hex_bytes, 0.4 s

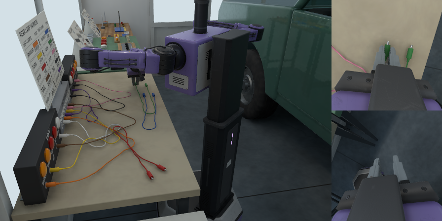R 145 508 1840, -33 91 27, 64 0 77, 30. L -175 592 1487, -12 87 47, 97 0 25, 12. Base. Camera 626, 0 46 89, 100 0 0

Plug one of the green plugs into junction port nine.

800800800800800800AE17EF5426B69736F950CFFB800800800
